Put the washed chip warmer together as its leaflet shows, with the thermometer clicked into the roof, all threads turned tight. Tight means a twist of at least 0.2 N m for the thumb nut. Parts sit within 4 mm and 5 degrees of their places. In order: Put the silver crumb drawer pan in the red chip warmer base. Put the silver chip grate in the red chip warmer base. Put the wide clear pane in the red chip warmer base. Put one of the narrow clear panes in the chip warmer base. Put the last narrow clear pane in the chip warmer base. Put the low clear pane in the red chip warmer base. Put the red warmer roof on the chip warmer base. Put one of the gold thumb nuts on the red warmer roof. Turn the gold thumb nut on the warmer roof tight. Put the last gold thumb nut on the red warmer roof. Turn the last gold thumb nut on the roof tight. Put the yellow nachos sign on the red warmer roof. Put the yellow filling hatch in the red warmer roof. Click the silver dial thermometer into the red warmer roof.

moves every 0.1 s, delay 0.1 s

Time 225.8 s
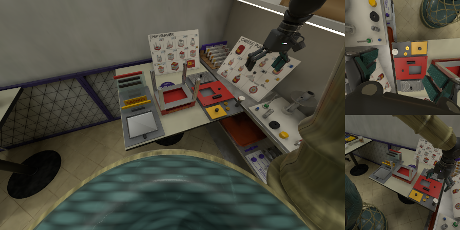C554 R600575374500600500400500503112e530456296

hold
B496500505
B486500517
B474499534
R497497498 B462498550
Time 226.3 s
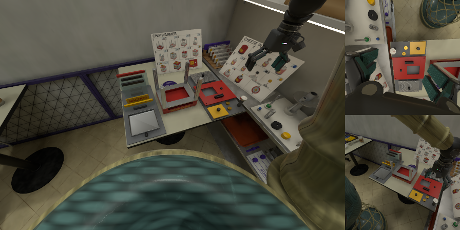C554 R600575373500600500400500503112e530456296

B453497560
B448497565
R500500499 B447497566
B450497563
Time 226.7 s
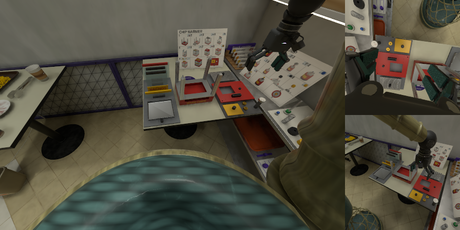C554 R599575374500600500400500503112e530456296

B456498556
B466498542
B478499527
R502501501
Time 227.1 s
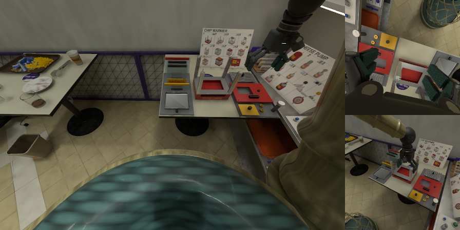C554 R599574374501600500400501503112e530457297

R503501501
hold
hold
hold
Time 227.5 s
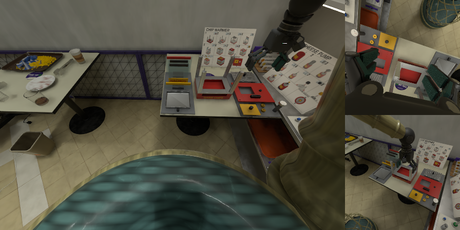C554 R600575374500600500400500503112e530456296

hold
R500501500
hold
hold
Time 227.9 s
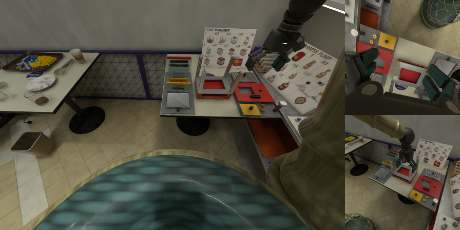C554 R600575374500600500400500503112e530456296

hold
hold
R500496500e500496500
R500489500e500489500
R500482500e500482500
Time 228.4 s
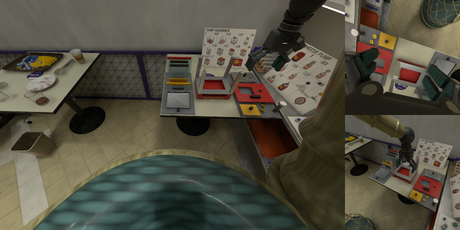C554 R600575374500600500400500503112e530457296

R499477500e500479499
R499473500e499478497
R500475499e499479498
R500478499e500479500
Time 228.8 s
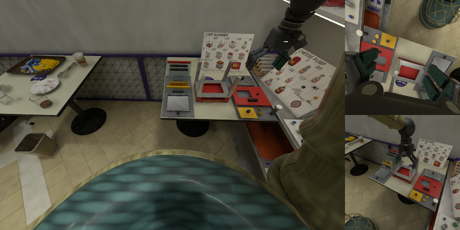C554 R600573373500600500400500503112e530457295

R500479500e500479500
R500480501e500479501
R500479500e500479500
R499479500e500479500
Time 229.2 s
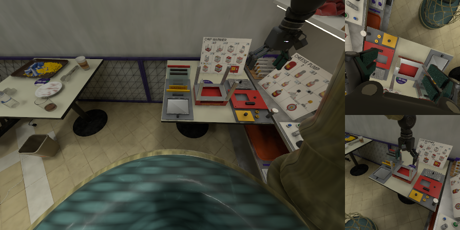C554 R600573374500600500400500503112e530456295

R499479500e500479500
R500479500e500479500
R500480500e500479500
R500481500e501480501
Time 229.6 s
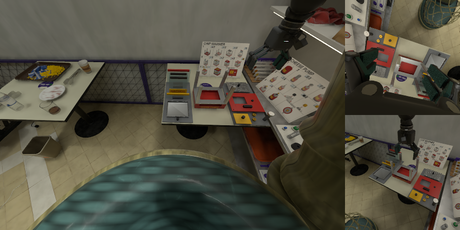C554 R600573374500600500400500503112e530457295

R500485500e501481503
R500491500e501486503
hold
hold
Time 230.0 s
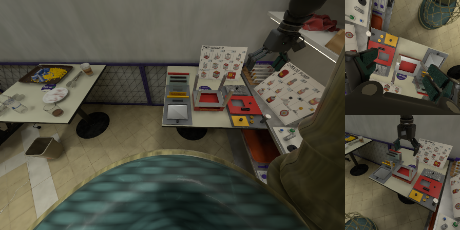C554 R600575374500600500400500503112e530456296

hold
hold
R499499499
R499500500
R496503501499498500500
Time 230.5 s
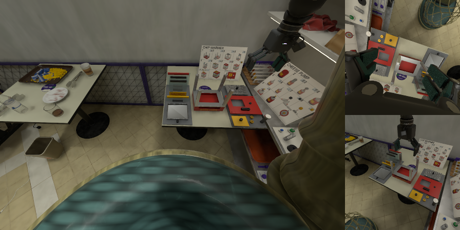C554 R600575374500600500400500503112e530456296

R491509502498495499500e501502503
R485517504497491498500e502502505
R479524505496487498500e503504508
R472530506496483498500e503505510
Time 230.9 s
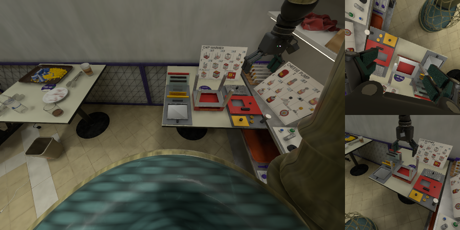C554 R594582375503600496401502490112e531457299

R465535506495480498500e504506511
R459538506495477498500e505506513
R453541506496474498500e505507514
R447541506497472499500e505507514
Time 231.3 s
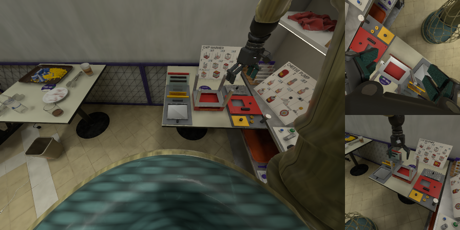C554 R579596378508599491408503462112e532460304

R442540504497470501500e506508514
R438538501498469502500e508508514
R435535499499469503500e508507513
R434531497500470505500e508507513
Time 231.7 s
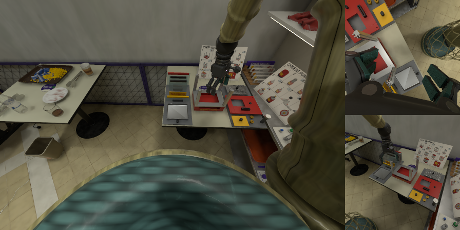C554 R554614380512599491434501425112e533464311

R435526495501472506500e508507512
R438521493502474506500e509506511
R443516491502476507500e509505509
R449512491502480507500e508505508
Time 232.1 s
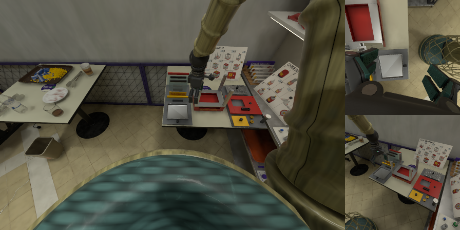C554 R523626378507600497474499403112e535467315

R458508492502484506500e507504507
R469505493502488505500e507503505
R480503495501492503500e506502504
R491501497500496502500e505501502
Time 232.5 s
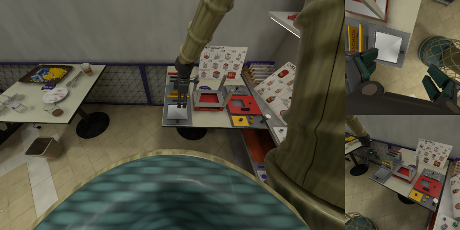C554 R509628375501600500494500400112e536469318

Re504500501
hold
hold
hold
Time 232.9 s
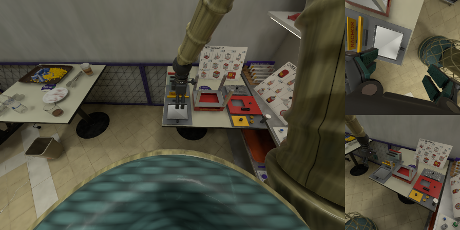C554 R508628375500600500495500400112e537469318

R500514500500500500460
R500530500500500500460
R500544501500500500460
R500551501500500500460
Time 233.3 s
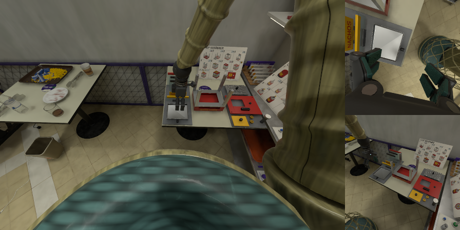C554 R508640375500600500495500400070e534476325

R500553499500500500480
R500551499
R499543500
R500532500
